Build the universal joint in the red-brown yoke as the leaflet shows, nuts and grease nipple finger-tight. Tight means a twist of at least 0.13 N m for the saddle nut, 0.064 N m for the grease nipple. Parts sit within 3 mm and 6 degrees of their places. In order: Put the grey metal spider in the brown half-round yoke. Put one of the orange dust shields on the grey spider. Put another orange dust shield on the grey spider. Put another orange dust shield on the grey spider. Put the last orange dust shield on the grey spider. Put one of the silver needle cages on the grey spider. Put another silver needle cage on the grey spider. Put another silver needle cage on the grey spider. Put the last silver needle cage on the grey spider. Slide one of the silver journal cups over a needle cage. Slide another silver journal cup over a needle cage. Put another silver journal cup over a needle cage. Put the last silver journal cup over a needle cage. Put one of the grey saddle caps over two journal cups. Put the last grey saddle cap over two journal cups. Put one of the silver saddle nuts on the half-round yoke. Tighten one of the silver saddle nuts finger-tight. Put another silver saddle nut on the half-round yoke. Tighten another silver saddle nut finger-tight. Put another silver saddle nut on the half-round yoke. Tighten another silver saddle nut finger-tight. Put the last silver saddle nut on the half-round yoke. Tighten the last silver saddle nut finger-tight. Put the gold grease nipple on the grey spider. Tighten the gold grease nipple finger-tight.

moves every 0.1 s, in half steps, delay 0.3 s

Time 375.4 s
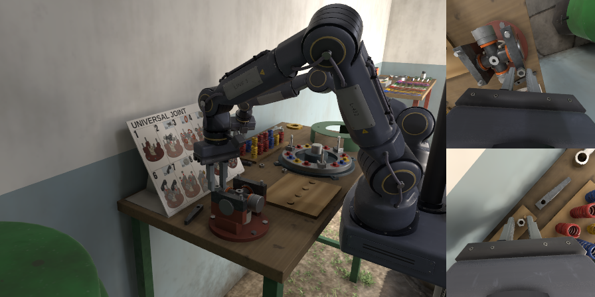C520 R520624626490588545598500522027e591545563 L499601458500600501415501448018e551505412

L504498501500572500500
L504498501500610500500
L504498499500624500500
L504498499500624500500e488514483
L504498499500622500500
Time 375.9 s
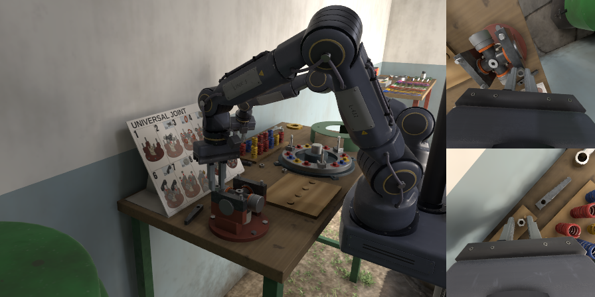C520 R520624626490588546598500522027e591545563 L498601458500600500406500467016e550506411

L502498499500622500500
L502498499500622500500e485518482
L502498499500622500500
L502498499500624500500
L503498501500622500500e485520482
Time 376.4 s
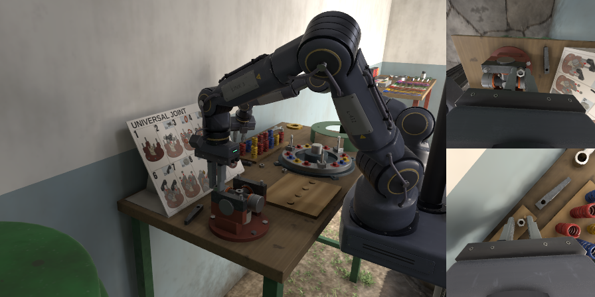C520 R520624626490588546598500522027e591545563 L499601458501600500428501569016e548509407

L503498501500622500500
L503498501502622499500
L503498501502624499500e484526480
L503498501500624500500
L503498501500622500500e482530479
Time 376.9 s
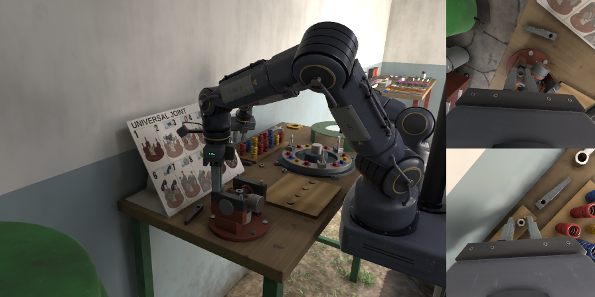C520 R520624626490588546598500522027e591545563 L499601458500600499528501596016e545513402

L503498501500622500500
L503498501502622499500
L503498501502624499500e482534479
L503498503500624500500
L503498503500624500500e480540479
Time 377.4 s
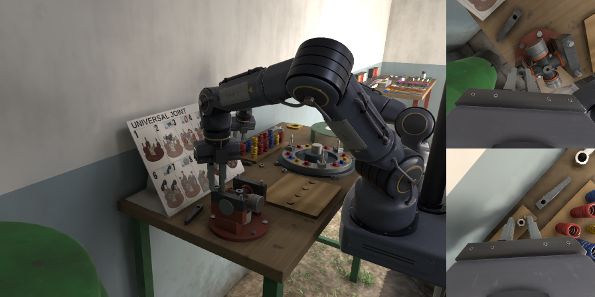C520 R520624626490588546598500522027e591545563 L499602457500600499598500519016e542519397

L503498503500624500500
L505498502502624499500
L505498502502624499500e481540483
L504498501500598500500
L504498501500552500500
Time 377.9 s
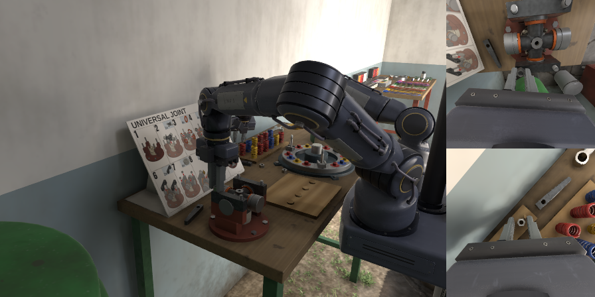C520 R520624626490588546598500522027e591545563 L498602458499600499562500422016e538527392

hold
hold
hold
L504498501500500500510
L504498501500500500508
